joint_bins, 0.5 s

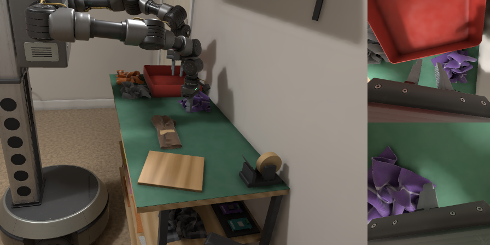R joints 88 3 -120 44 -67 19 -3, 658 -159 14, 0 0 -100, -66 -76 0, 0. L joints 100 -14 -123 42 -73 33 30, 635 17 132, -1 0 -100, 89 -46 -1, 30. Torso joints 675. Base. Camera 223 -1447 608, 27 85 -44, 96 -27 8

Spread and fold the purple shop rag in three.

140 132 120 151 134 133 84 63 128 128 128 129 128 128 128 71 128 128 128 128
